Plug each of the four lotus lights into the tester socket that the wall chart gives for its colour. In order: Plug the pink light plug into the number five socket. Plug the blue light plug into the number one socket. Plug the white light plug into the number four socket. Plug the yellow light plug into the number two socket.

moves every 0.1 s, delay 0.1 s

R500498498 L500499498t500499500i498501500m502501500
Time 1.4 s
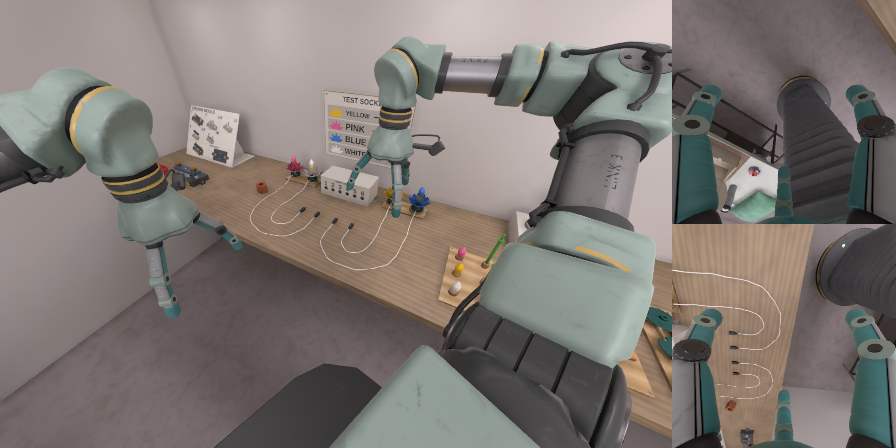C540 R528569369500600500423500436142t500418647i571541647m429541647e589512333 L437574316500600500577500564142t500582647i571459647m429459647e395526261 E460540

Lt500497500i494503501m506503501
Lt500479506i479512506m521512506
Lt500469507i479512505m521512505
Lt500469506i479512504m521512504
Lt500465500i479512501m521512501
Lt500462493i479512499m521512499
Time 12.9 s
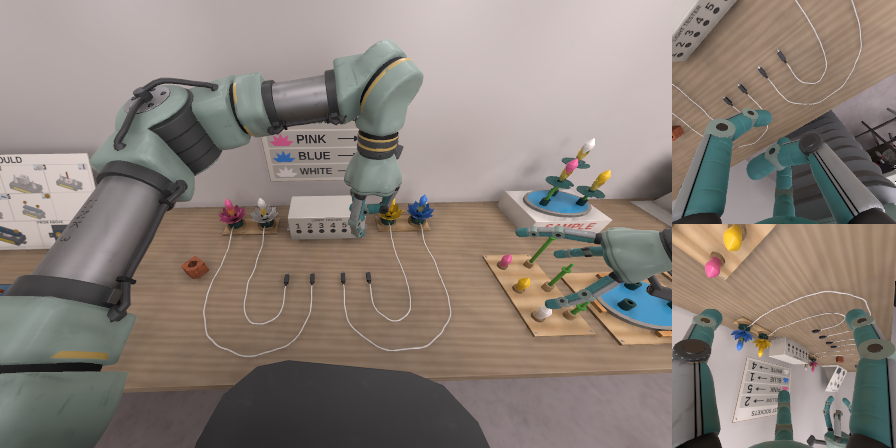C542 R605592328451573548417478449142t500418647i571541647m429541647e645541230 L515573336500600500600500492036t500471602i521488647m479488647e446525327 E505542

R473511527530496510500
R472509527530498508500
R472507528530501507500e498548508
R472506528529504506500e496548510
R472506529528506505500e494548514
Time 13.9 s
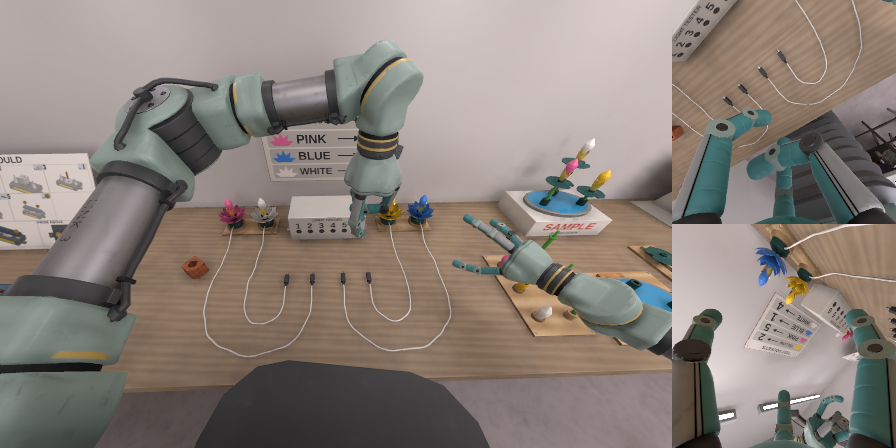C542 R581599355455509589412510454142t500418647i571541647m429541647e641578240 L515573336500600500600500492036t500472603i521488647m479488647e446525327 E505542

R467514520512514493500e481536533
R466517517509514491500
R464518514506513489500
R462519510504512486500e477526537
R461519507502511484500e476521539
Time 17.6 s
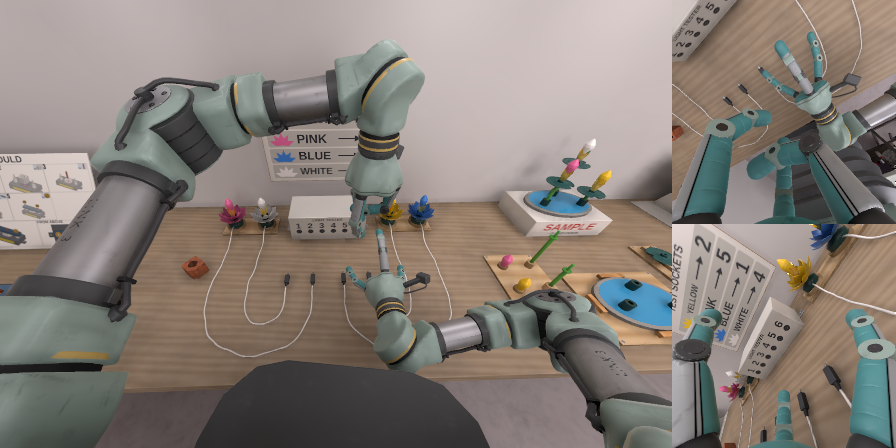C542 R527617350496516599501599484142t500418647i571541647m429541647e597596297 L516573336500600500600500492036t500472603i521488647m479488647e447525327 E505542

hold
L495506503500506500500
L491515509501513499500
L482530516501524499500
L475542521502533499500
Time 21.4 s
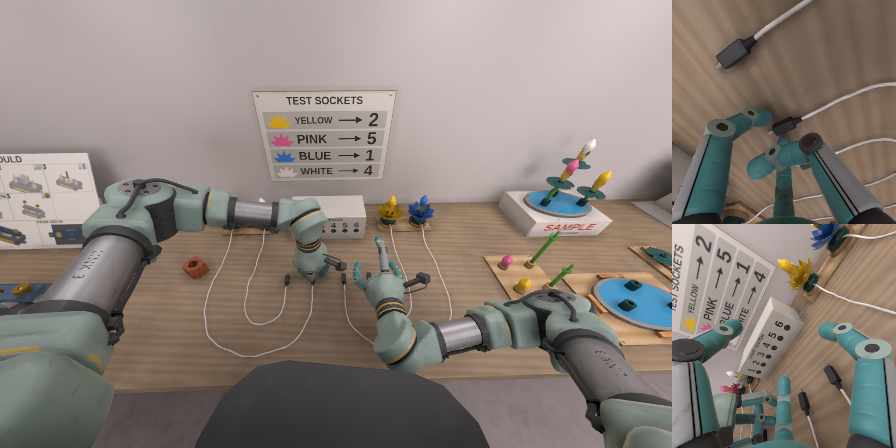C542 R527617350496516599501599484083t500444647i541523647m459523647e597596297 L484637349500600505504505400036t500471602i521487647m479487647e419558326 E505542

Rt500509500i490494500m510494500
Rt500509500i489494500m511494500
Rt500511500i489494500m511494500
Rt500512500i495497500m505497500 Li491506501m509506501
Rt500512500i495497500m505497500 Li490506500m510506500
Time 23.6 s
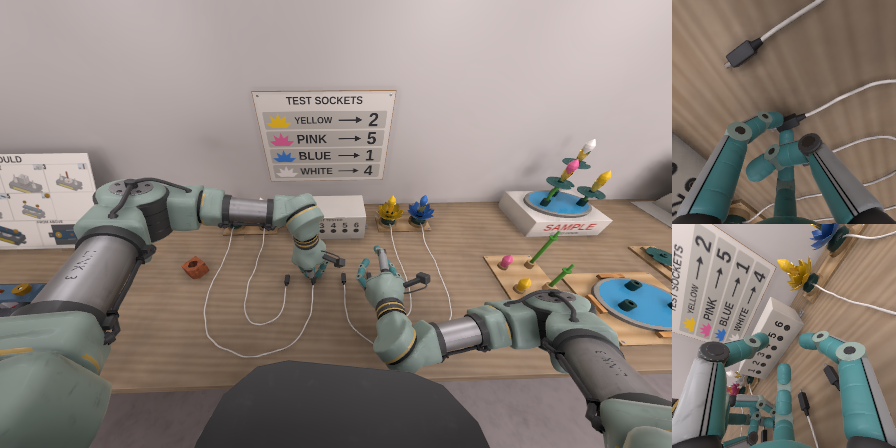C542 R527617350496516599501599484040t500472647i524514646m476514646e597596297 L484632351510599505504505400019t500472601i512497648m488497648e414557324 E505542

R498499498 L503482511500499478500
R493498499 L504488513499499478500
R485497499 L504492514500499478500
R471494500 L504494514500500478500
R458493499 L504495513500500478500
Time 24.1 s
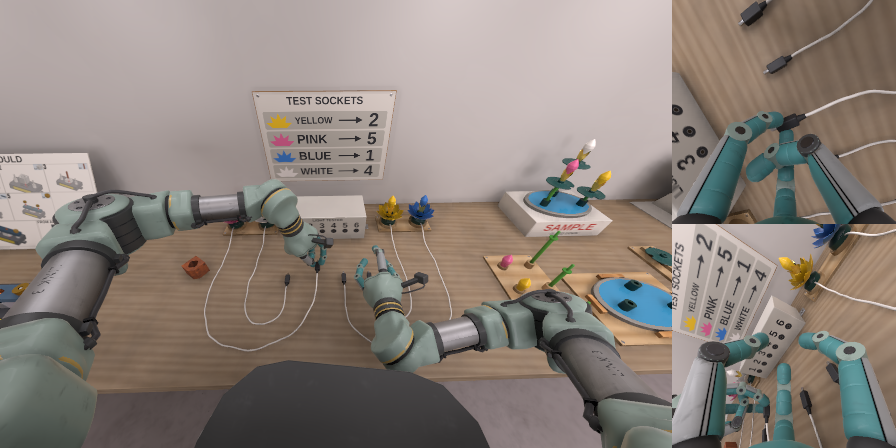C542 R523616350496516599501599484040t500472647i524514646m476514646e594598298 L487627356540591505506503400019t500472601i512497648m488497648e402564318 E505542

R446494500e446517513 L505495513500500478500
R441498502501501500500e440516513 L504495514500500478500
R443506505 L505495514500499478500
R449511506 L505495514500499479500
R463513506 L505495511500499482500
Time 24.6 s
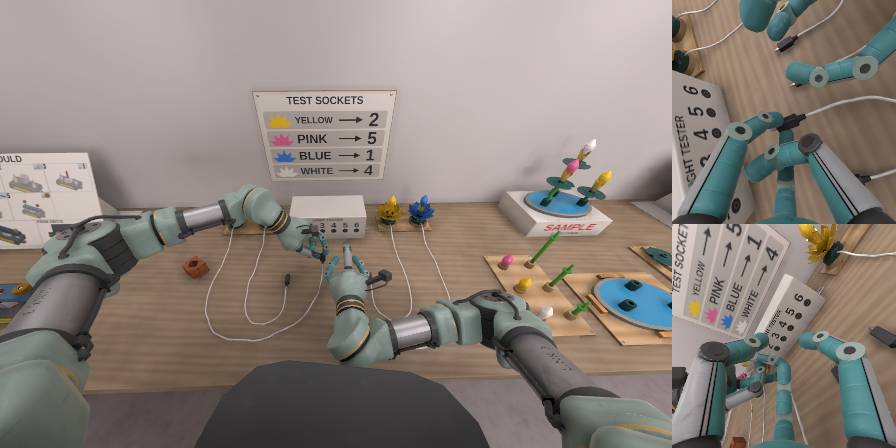C542 R500617352497515599501599485040t500472647i524514646m476514646e571605302 L490624363567574505507500400019t500472601i512497648m488497648e398574312 E505542

R475510504 L505496508501500485500
R488506502 L503497504501500491500
hold
hold
L501499499
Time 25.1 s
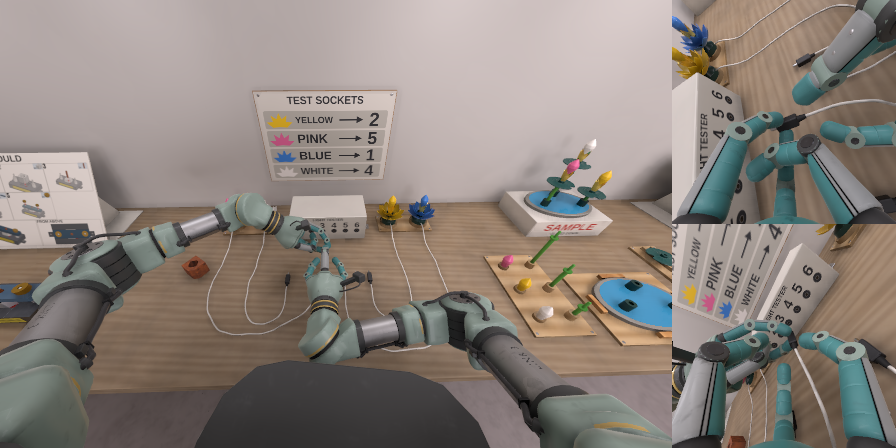C542 R493620353497515599500599485040t500472647i524514646m476514646e564606303 L491623365576564506507500400019t500472601i512497648m488497648e398579311 E505542

hold
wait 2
R502499499 L502498498
R503499499
hold
hold
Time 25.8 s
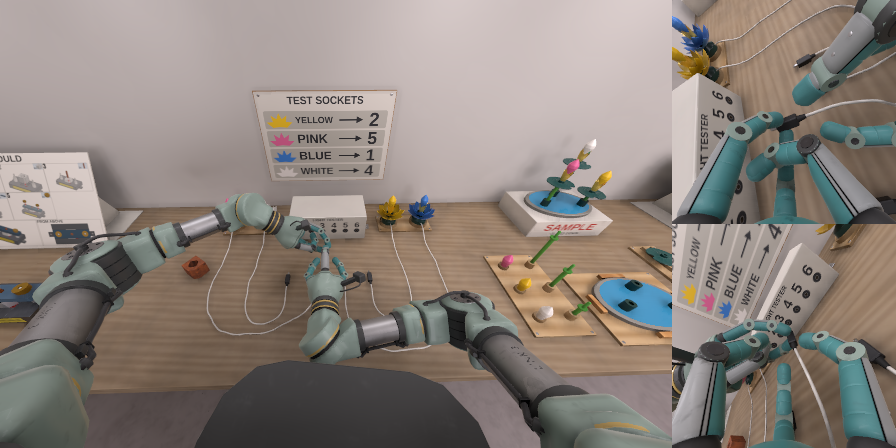C542 R493620353497515599501599485040t500472647i524514646m476514646e564606303 L491623365576564505507500400019t500472601i512497648m488497648e398579311 E505542

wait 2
R500501501t500506500i496498500m504498500 L501499499
R500505503502500500500
R500509507503501500500t500506500i496498500m504498500
R500512509504501501500t500506500i496498500m504498500
R501510510503501501500t500506500i496498500m504498500
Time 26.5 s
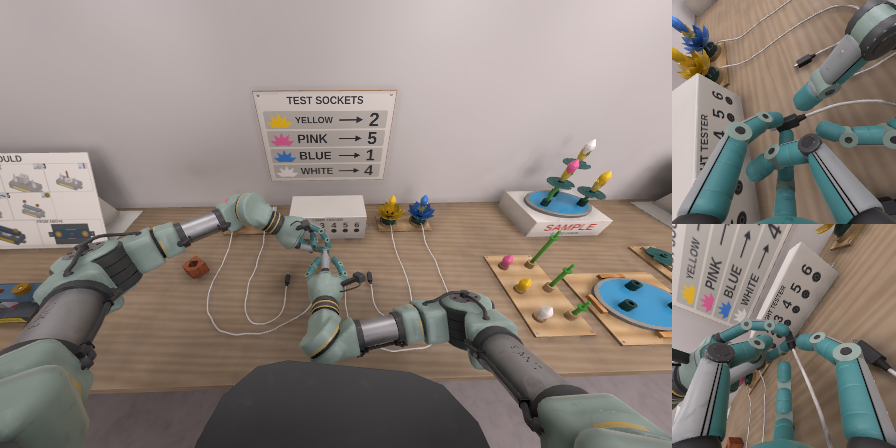C542 R493623355498512599500599488029t500479647i520512646m480512646e563606303 L491623365576564505507500400019t500472601i512497648m488497648e398579311 E505542

R501507508t500506500i496497500m504497500
R501503505501500500500t500506500i496497500m504497500
Rt500506500i496497500m504497500
Rt500505500i496498500m504498500
Rt500500499i496498500m504498500
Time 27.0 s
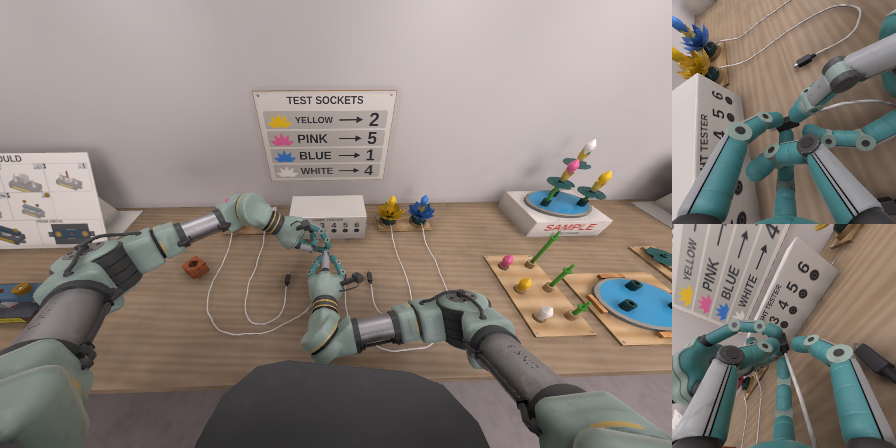C542 R493625358498511599500599489015t500487647i515508647m485508647e563605303 L491623365576564505507500400019t500472601i512497648m488496649e398579311 E505542

Ri496498500m504498500
Rt500499500i496497500m504497500
Rt500507498i494497497m506497497
Rt500509497i493496495m507496495
Rt500510496i492495494m509495494
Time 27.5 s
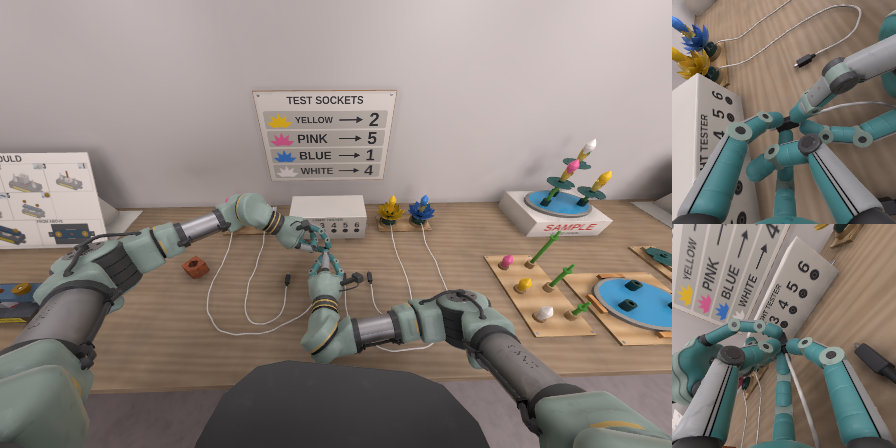C542 R493625358498511599500599489005t500489646i509505646m490505646e563605303 L491623365576564505507500400019t500472601i512497648m488496649e398579311 E505542

Ri493496496m507496495
Ri492496496m509496495
Rt500507497i491496495m510495494 Li505496500m494496500
Rt500507496i490495494 Li509495499m491495499
Rt500508496i489494494m512493493
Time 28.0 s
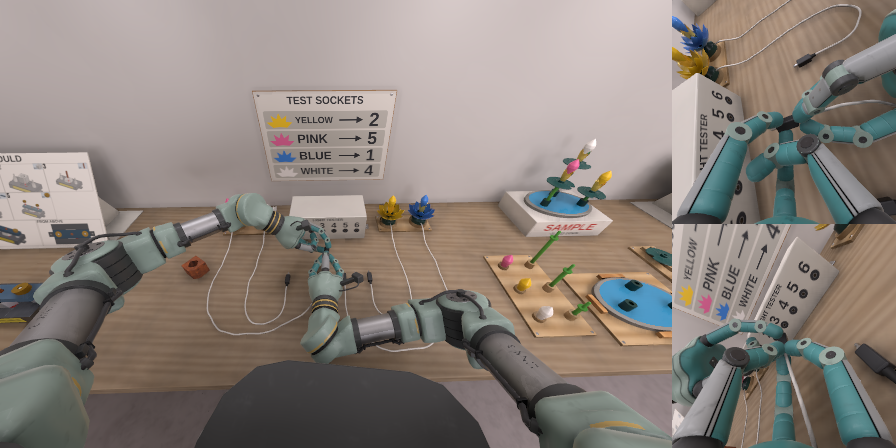C542 R493625358498511599500599489002t500493645i508504645m491505645e563605303 L491623365576564505507500400022t500472601i513496648m486495648e398579311 E505542

Rt500509495i488494493m513493492 Lt500500501i511494500m490494500
Rt500510495i487493492m514492491 Li505495500m496496500
Ri486492491 Lt500500502i501496500m499497500
Ri487493492 Lt500500501m502499499
Rt500509495i488493492m513492492 Li499499499
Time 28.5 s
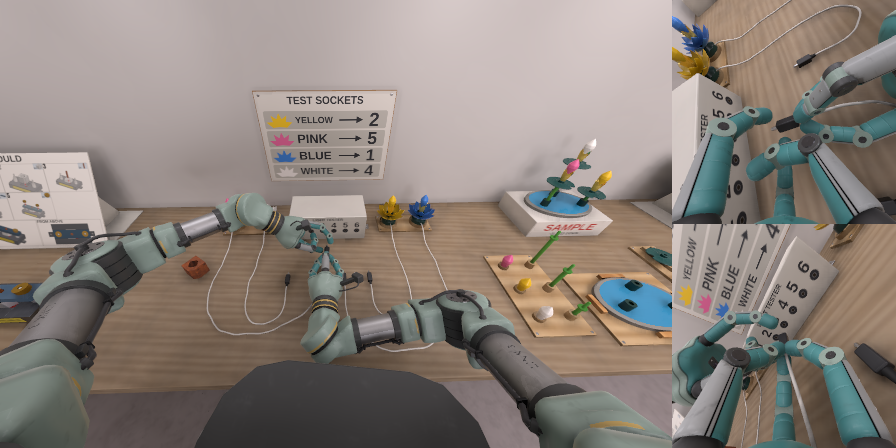C542 R493625358498511599500599489002t500494645i508505645m491506646e563605303 L491623365576564505507500400036t500471602i522488648m478488648e398579311 E505542

Ri488493493
Rt500508496i489494493m512493493
Ri490494494
Rt500507496m511493493
Rm511494494
Rt500506497i491495495m510494494
Ri492495495m509494495 L500498498
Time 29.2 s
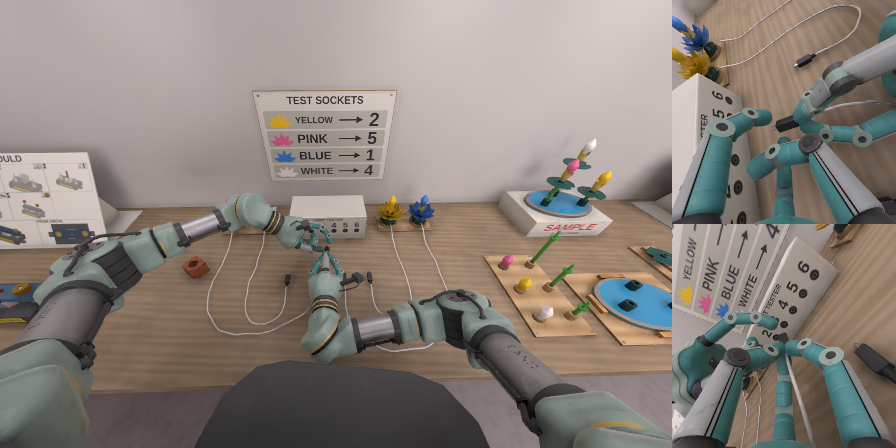C542 R493625358498511599500599489002t500494645i508505645m491506646e563605303 L491623365576564505507500400035t500472602i522488647m479488647e398579311 E505542

L496494498
L489489497
Rt500505497i492496496m509495495 L478481495500500503500
R501498499i493496496m508495495 L469476491500500508500
R504499502 L469478486500500514500
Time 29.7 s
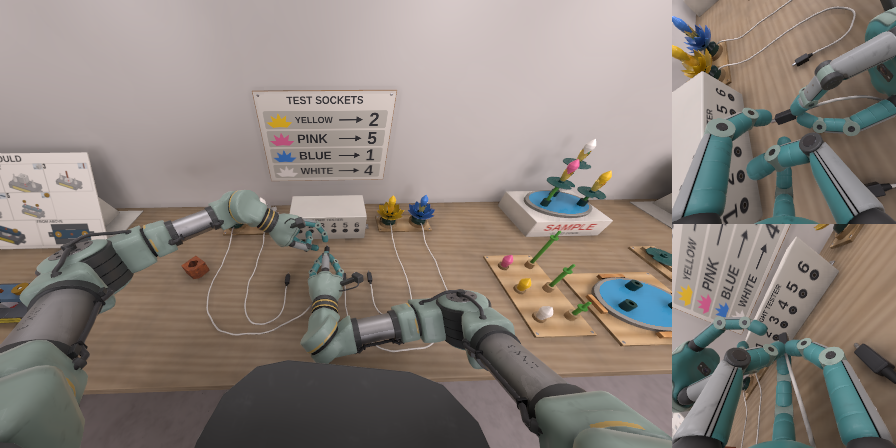C542 R493625358498511599500599489002t500493645i509505645m491505646e563605303 L485619364574567506507500400036t500471602i522488647m479488647e393575309 E505542

R508500506t500505498 L474485482500500519500
R515501513499499500500e513484509 L481494481500501522500
R521502518499498500500 L486499481500501524500
R525503522499497500500 L488502481500501524500
R525504523499497500500 L490503481500500524500
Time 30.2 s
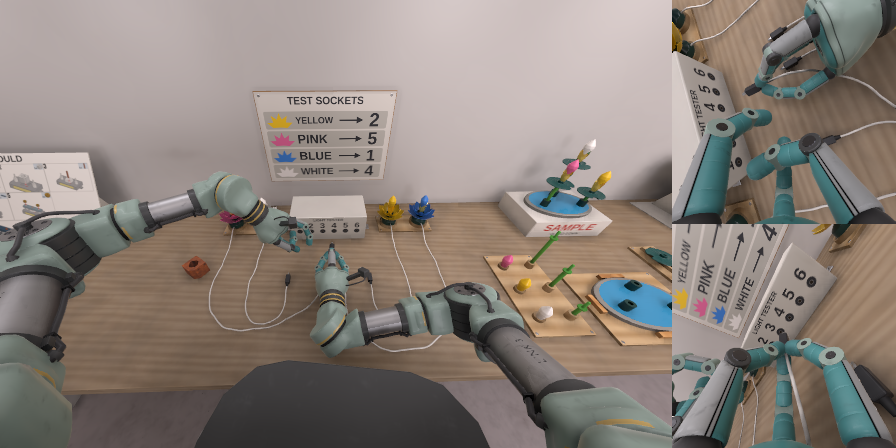C542 R499626364496511599500599489002t500494646i509505645m491505646e569600306 L475617357551586505506502400036t500471602i522488647m479488647e390563310 E505542

R525504523498497500500t500504498i494497497m507496496 L489502481500500524500
R523502522 L490502481500500524500
R519502518498498500500i495497498m506497497 L491501483500501521500
R515501513t500503498 L493501486500501517500
R509500507
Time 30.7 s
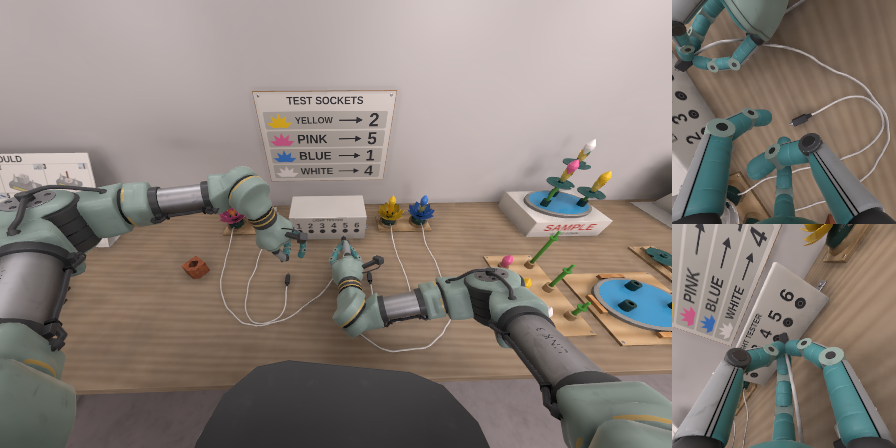C542 R508628373493514599501599486002t500493645i509505646m491506646e576593308 L469619349520598505505504400036t500471602i522488647m479488647e395553314 E505542

Rt500503499i496497498 L498499495500500505500
Rm505497497
hold
Ri496498498m505497498
R501499500t500501499i497499498m503498498
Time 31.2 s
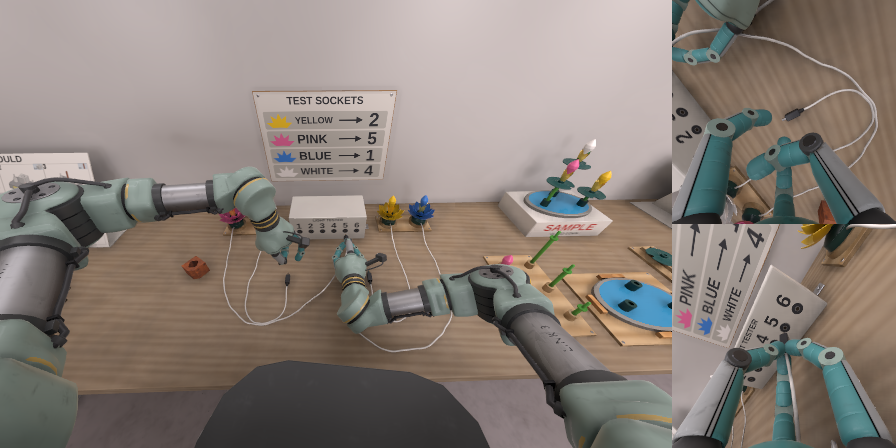C542 R508629373493514599501599486002t500494646i509505646m490506646e577592309 L469619349517598505505504400035t500472602i522488647m479488647e396552315 E505542

R500500504t500501500i498499499m503498499
R500502508501499500500i499499499m502499499
R500502512e493492506
R500502514 L501499499
R500501513t500501499
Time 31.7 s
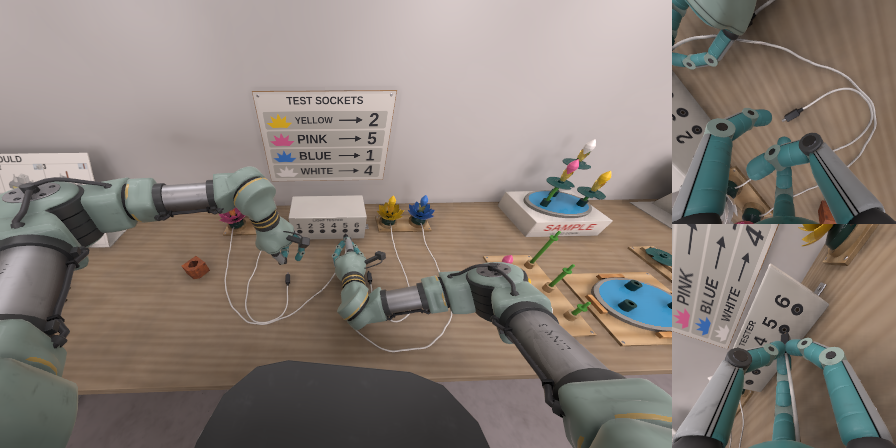C542 R508630378492513599501599487003t500493646i509506646m490506647e575591310 L469619349518598505505504400036t500471602i522488647m479488647e396552315 E505542

R500501511i499499500
R501500509m502499499
R502500510
R503500512i498498499m503498499
R504500513t500501500i497498498m504497498
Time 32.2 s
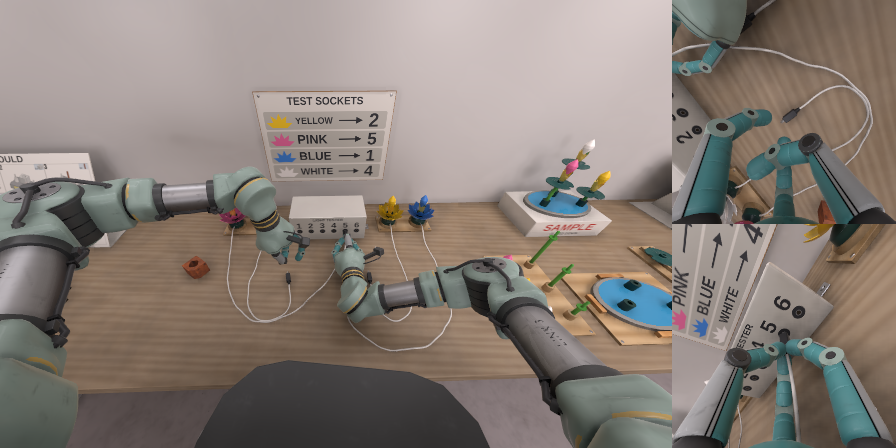C542 R508630381492513599501599487003t500494645i509506646m490507647e573590312 L469619349518598505505505400036t500471602i522488647m479488647e396552316 E505542

Rt500501500i496497498
Rm505496497
Rt500502500i495497498m506496497
hold
Ri494496497
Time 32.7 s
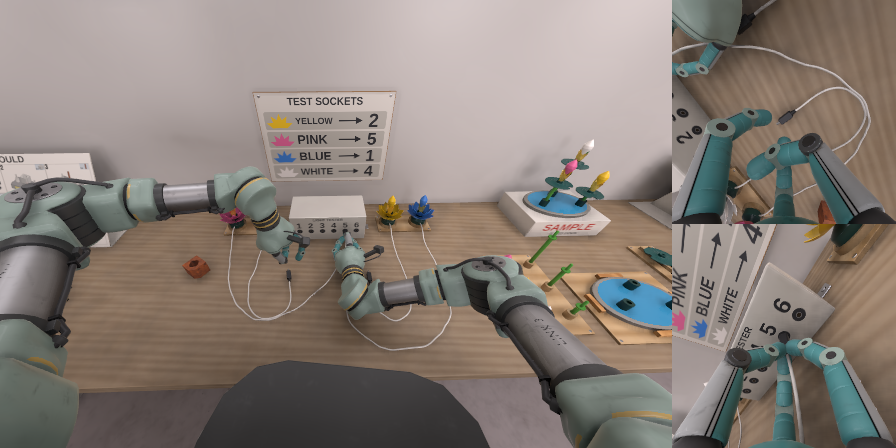C542 R508630383492513599501599487002t500495645i509506646m490507647e573589312 L469619350518598505505504400036t500471602i522488647m479488647e396553316 E505542

Ri495496498
R502500505i496497498m505496497
R501500502t500501500
R501500500m504497498
R500499497t500500501i497498498
Ri498498499m503497499
Rm503498499
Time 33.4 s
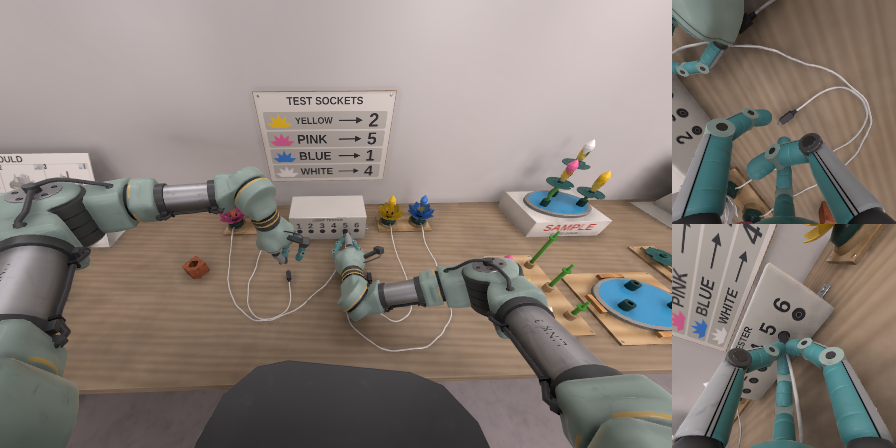C542 R508630381492513599501599487002t500494646i509505646m490506647e574590311 L469619349518598505505504400035t500472602i522488647m479488647e396552315 E505542

Ri498499499m502498499
hold
Ri498499500
Rt500499500m502499499
Rt500497500i500500499m501500499
Rt500493500i502502499m498501499
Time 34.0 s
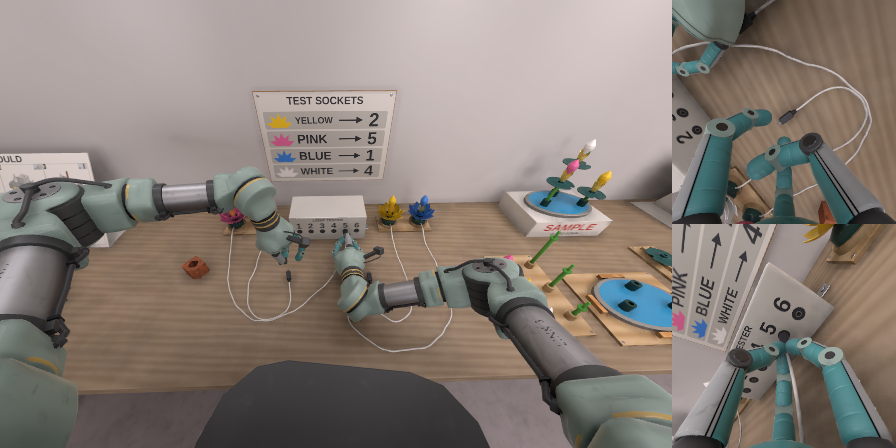C542 R508630381492513599501599487004t500493646i510505647m490506647e574590311 L469619349518598505505504400035t500472602i522488647m479488647e396552315 E505542

Rt500491501i504503500m496502500
Ri504503500m496503500
Rt500496500
hold
Rm499500500
hold
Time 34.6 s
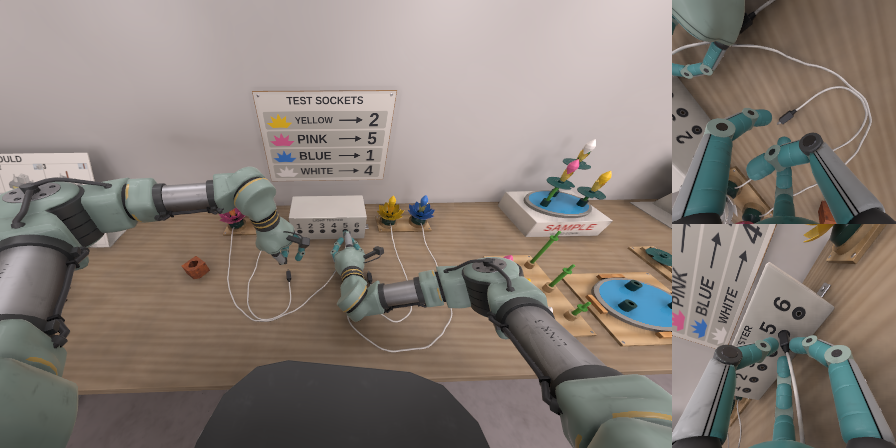C542 R508630381492513599501599487016t500484646i514508646m486508646e574590311 L469619349518598505505504400036t500471602i522488647m479488647e396552315 E505542

hold
R501498498
R501494494
R502487488 L502499499
R502477478 L508499499500500501500
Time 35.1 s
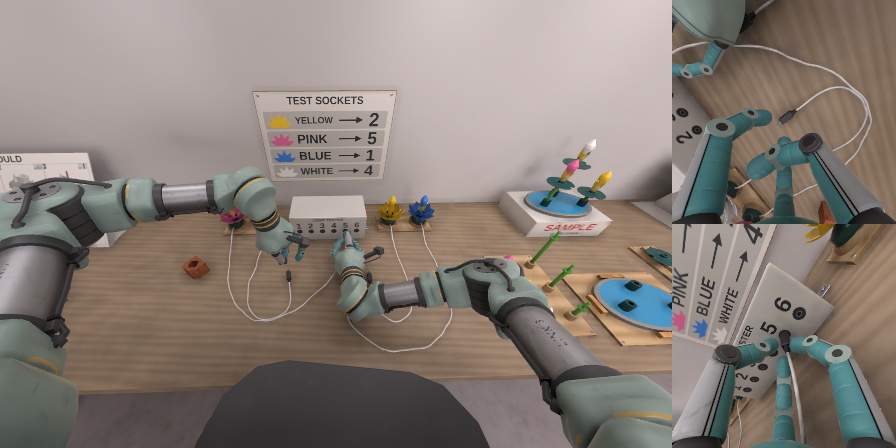C542 R508628379492514599501599486017t500484646i514508646m486508646e575590310 L469619349518598505505504400036t500471602i522488647m479488647e396552315 E505542

R504468468e517495498 L517499499500500503500
R513465459500500500500e525496495 L533500499500499506500
R526467456 L548501500500498509500
R544477460500501500500 L561504500500498511500
R557487466500502500500 L567506501500498511500
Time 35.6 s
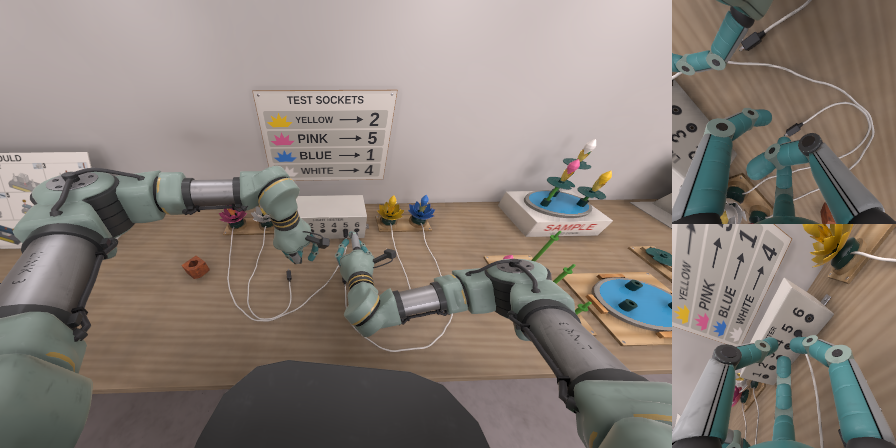C542 R515616364492514599501599486017t500484646i514508646m486508646e587588307 L483619349509599505506504400036t500471602i522488647m479488647e412551323 E505542

R565495470499503500500e557492473 L565511500501499509500
R566498472e557486471 L558515500501499506500
R563499473500502500500e554483470 L543515499
R556499476500502500500 L528513499500500501500
R543499481 L513507499
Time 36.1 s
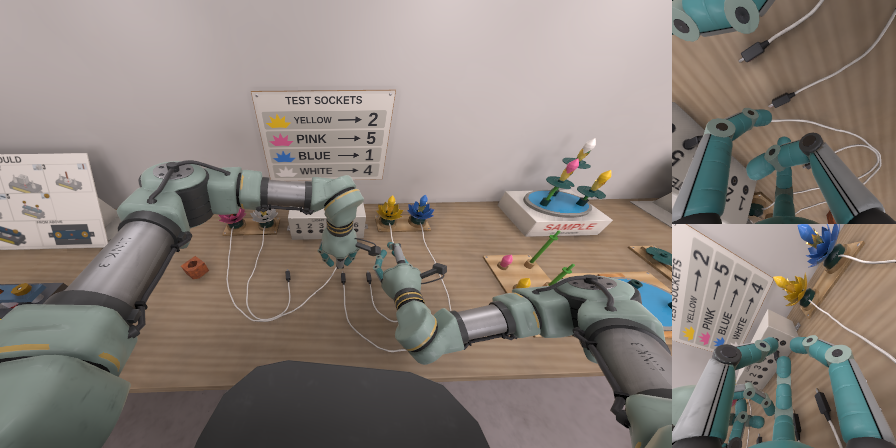C542 R543616352495515599500599485017t500484646i514508646m486508646e610584295 L505626350499600505507505400035t500472602i522488647m479488647e437553330 E505542

R529498487
R515498493500501499500
L499499499
hold
R499499499500500500500
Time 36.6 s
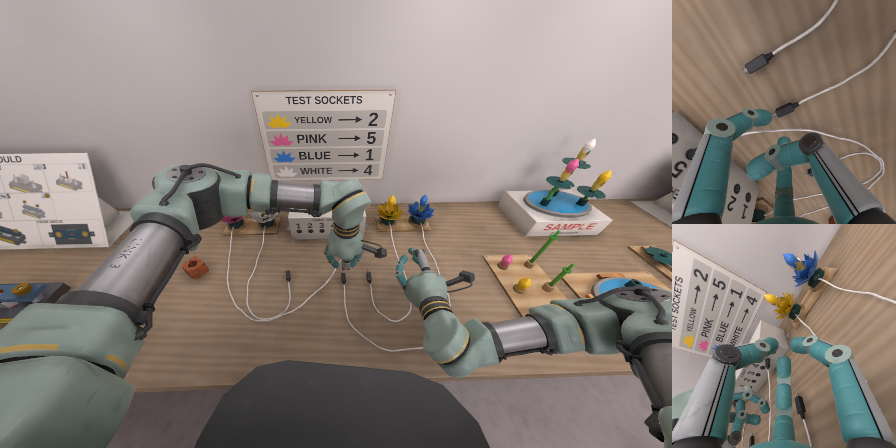C542 R550615350497515599501599485017t500484646i514508646m486508646e617581290 L506626350500600505506505400036t500471602i522488647m479488647e439553330 E505542

hold
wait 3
R498498499 L498499499
R497498499 L497499500
hold
R497499499
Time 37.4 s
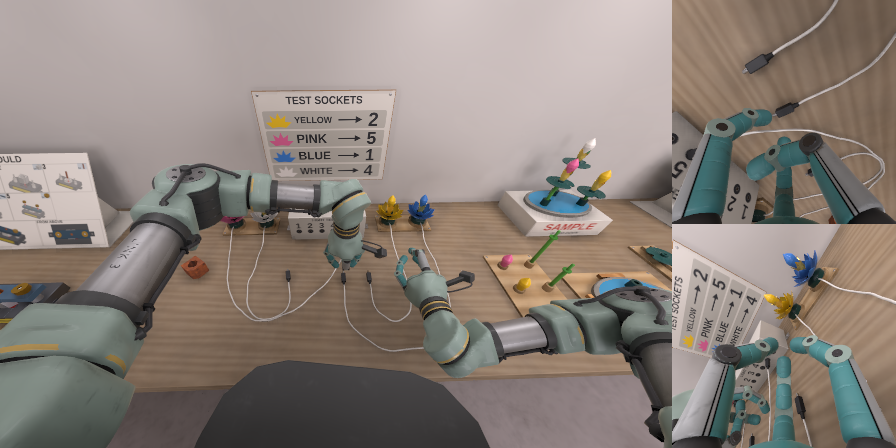C542 R549615350496516599501599484017t500484646i514508646m486508646e616582290 L505626350500600505506505400036t500471602i522488647m479488647e438553330 E505542

hold
hold
hold
L499505498
L499512498501501500500
L499521498501502500500
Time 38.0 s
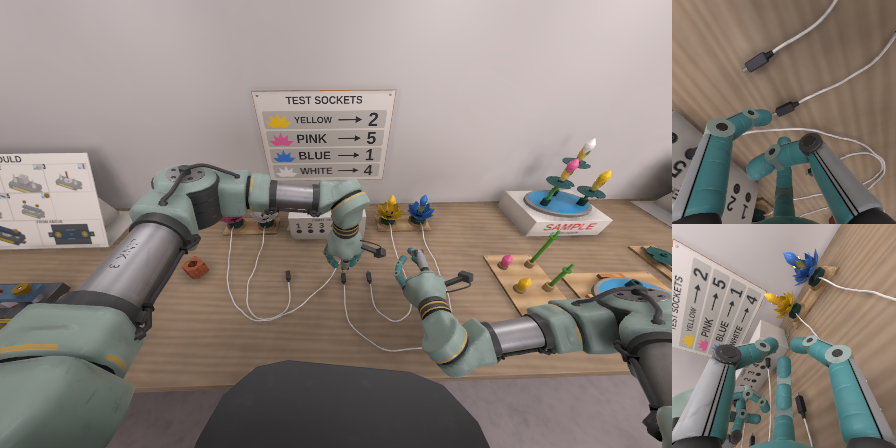C542 R549616350496515599501599485017t500484646i514508646m486508646e616582290 L505627350500600505506505400036t500471602i522488647m479488647e438554330 E505542

L499524499
L499522499500502500500
L499516499
L499509499
hold
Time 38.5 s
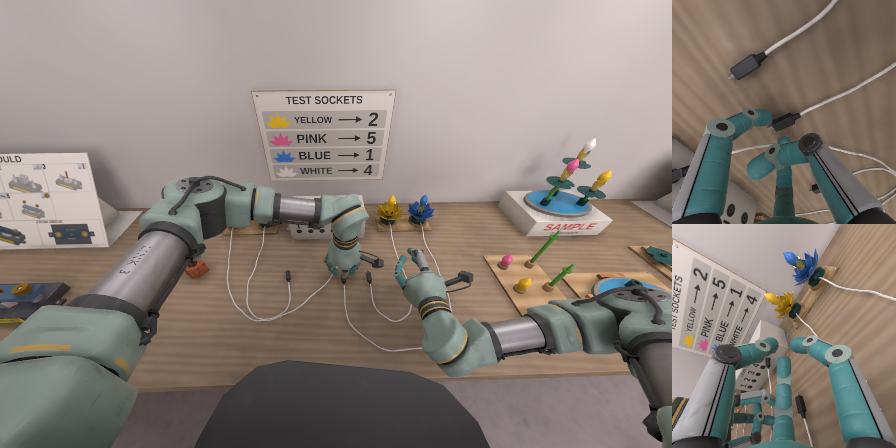C542 R549616350496516599501599484017t500484646i514508646m486508646e616582290 L505637350500600505504505400036t500471602i522488647m479488647e439560330 E505542

hold
hold
hold
Li492504500m508505500
Li490505500m511506499
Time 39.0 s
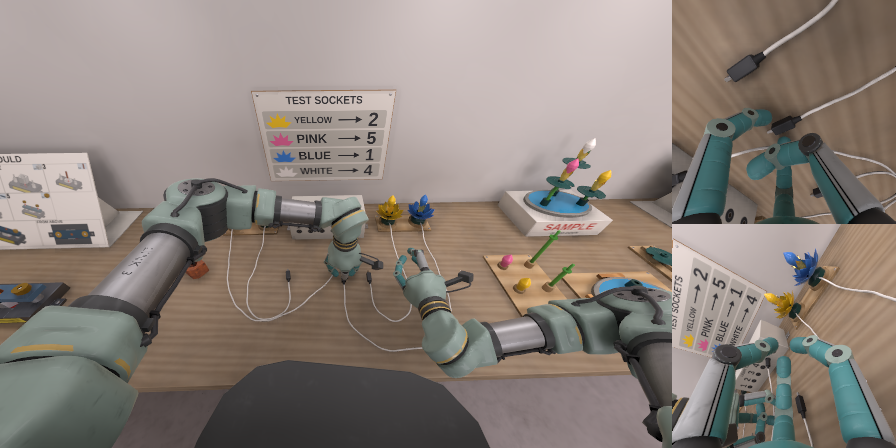C542 R549616350496516599501599484017t500484646i514508646m486508646e616582290 L505637350500600505504505400034t500472602i521489647m480489647e439560330 E505542

Li490506500m511506499
Li488507498m512506497
Li487507496m513507495
Li485507494m514506494
Li485505494m515504494
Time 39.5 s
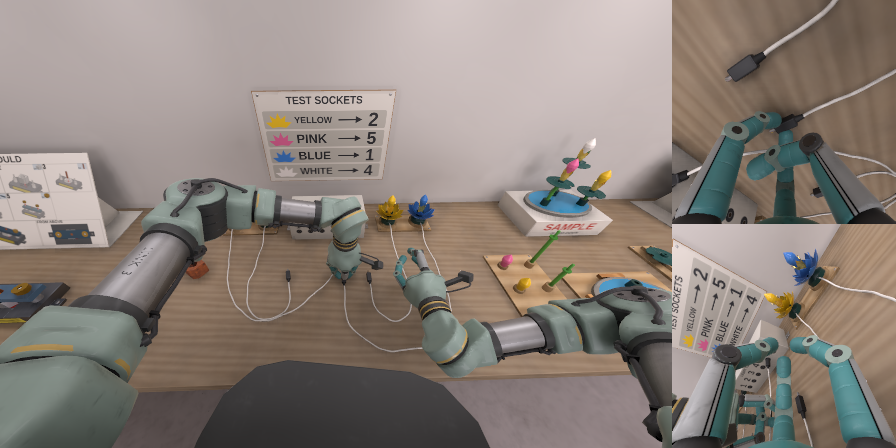C542 R549616350496516599501599485017t500484646i514508646m486508646e616582290 L505637350500600505504505400019t500471602i512497648m489498647e439560330 E505542

Li485503494m515502495
Li486502494
Lm515501494
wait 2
Rt500491500i508504500m493505500 L498494499500500498500
Rt500488500i510506500m490506500 L496488500500500494500
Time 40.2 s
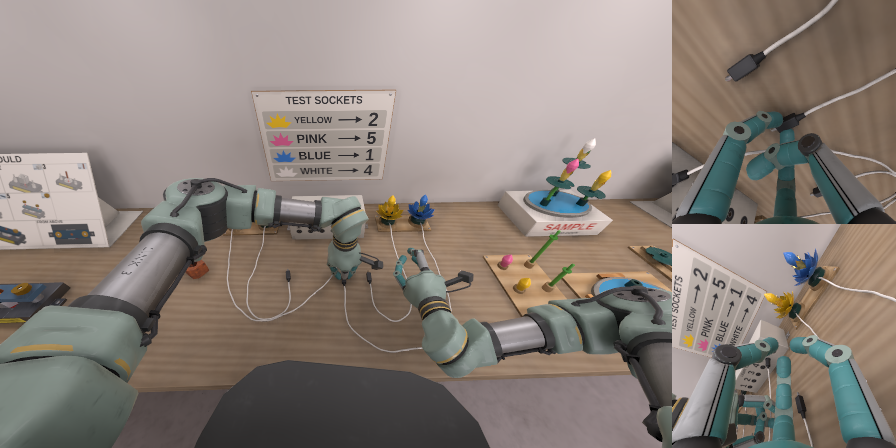C542 R549616350496516599501599484025t500479646i518510646m483510646e616582290 L505636350501600505504505400019t500472602i512497648m489498648e439560330 E505542

L491479503500500488500
R498498499 L487474506500499483500
R493498499 L482475509500499480500e449510489
R486498499 L480481511500500479500
R473497499 L478488512500500478500
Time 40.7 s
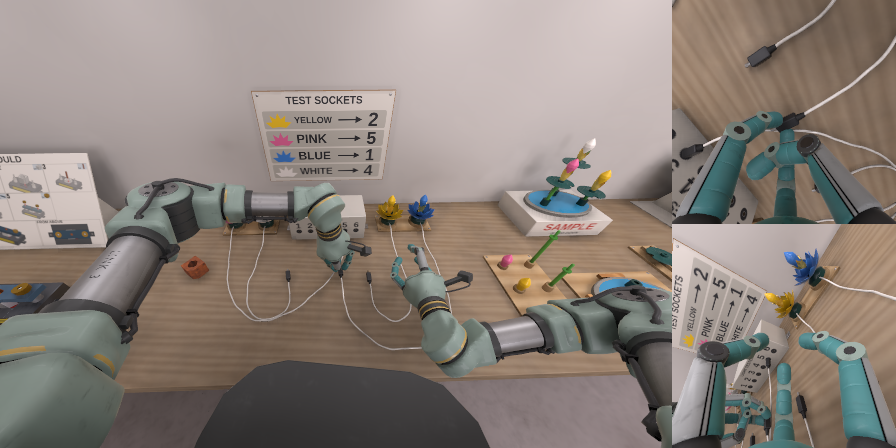C542 R547615350496515599501599485040t500472646i524514646m476514647e615583291 L501628353522597505506504400019t500471602i512497648m489498648e422561327 E505542

R461497499e467519519 L478492513500500478500
R448496499e455525523 L478494513500500478500
R441496499e447529523 L477495513500500478500
R437495499e442531520 L477495513500500478500
R436496499e439529518 L477495513500500478500
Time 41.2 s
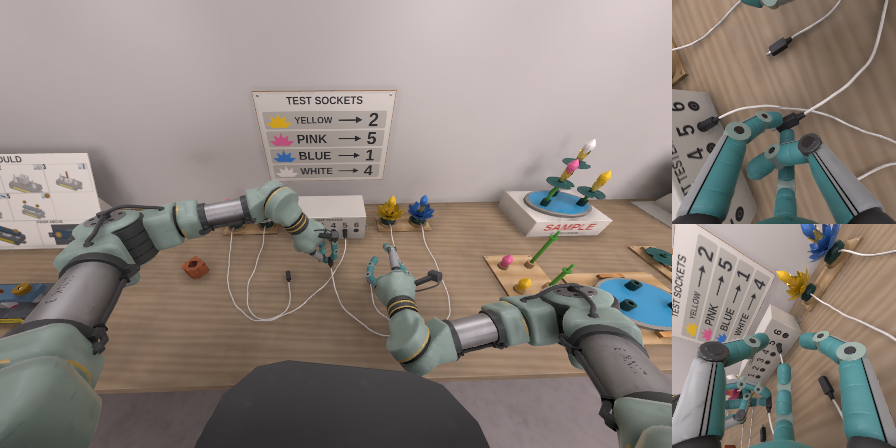C542 R527615350496516599501599484040t500472646i524514646m476514647e598594299 L493625359552585505506502400019t500471602i512497648m489498648e403571317 E505542

R436496498e437525515 L478495513500500478500
R437497499e437521512 L479495513500499479500
R440500500e439516510 L482496511500499482500
R443505503500500501500e442512507 L487496508500499485500
R450511505e449507506 L493498504
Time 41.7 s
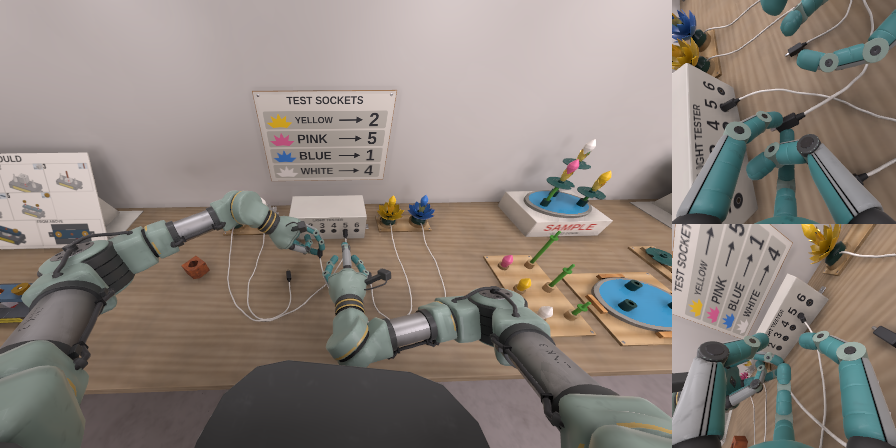C542 R501615350497515599501599485040t500472646i524514646m476514647e572603303 L485623364574567506508500400019t500471602i512497648m489498648e395579308 E505542

R457514506e456503504 L498498501
R468513505500500500500 L500498500501500499500
R479510504 L501498499
R489505501
hold
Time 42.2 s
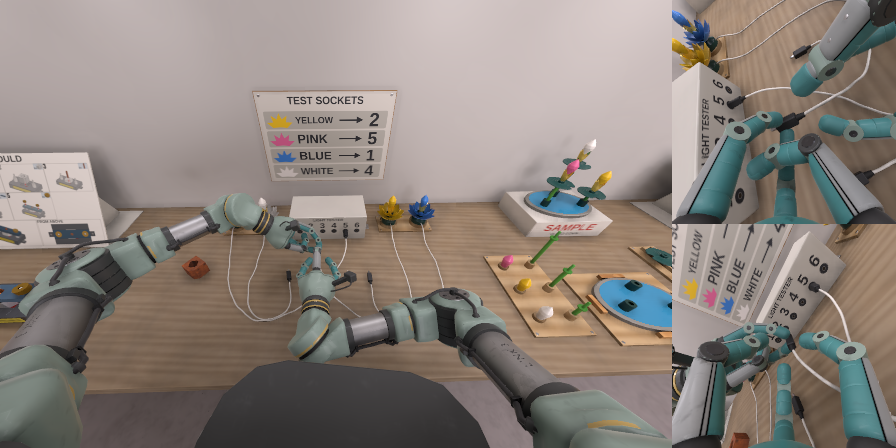C542 R487620353497516599501599484040t500472646i524514646m476514647e558605304 L484623365576564506508500400019t500472602i512497648m489498648e394581307 E505542

R500499499
hold
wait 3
R503499499 L503498498
hold
hold
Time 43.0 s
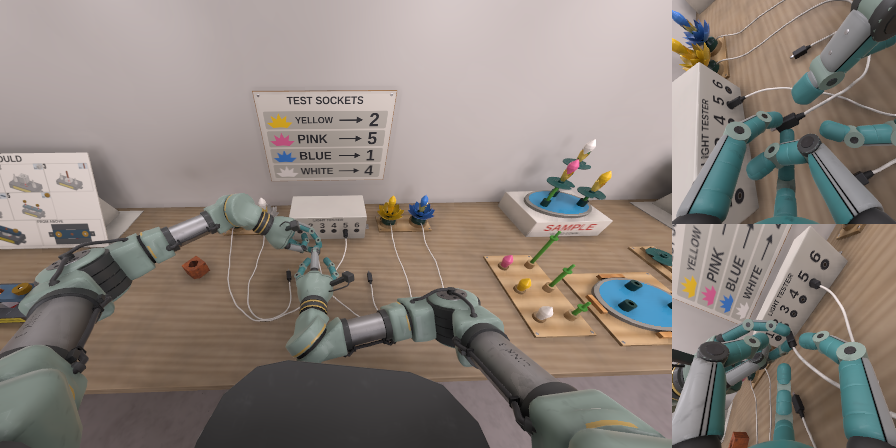C542 R487620353497516599501599484040t500472646i524514646m476514647e558605304 L485623365576564506508500400019t500471602i512497648m489498648e394581307 E505542

hold
hold
R501501501t500503500i498499500m503498500
R501503503500499500500t500505500i496498500m504497500
R501507507500498500500
R502509509500497500500t500505500i496498500m504498500
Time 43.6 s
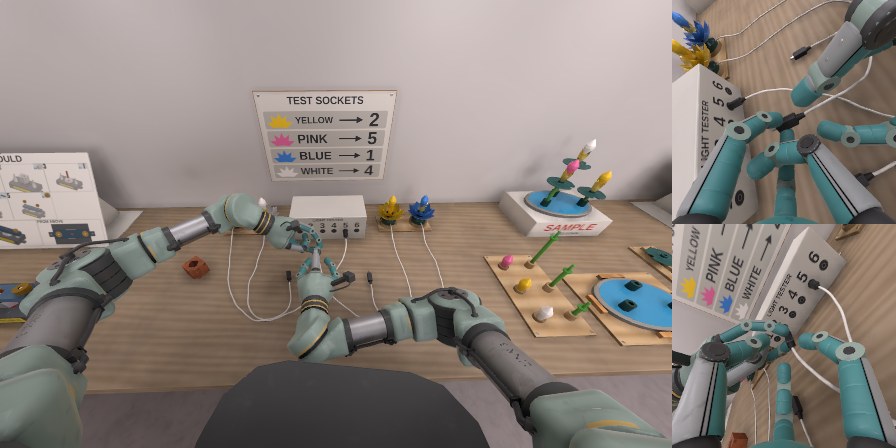C542 R487622354496516599501599484033t500476646i521513646m479512647e559604305 L485623365576564506508500400019t500471602i512497648m489498648e394581307 E505542

R502508510t500505500i496498500m504498500
R501505508i496498500m504498500
R500501505t500505500i496497500m504498500
R500500501t500505500i496497500m504498500
Ri496497500m504498500
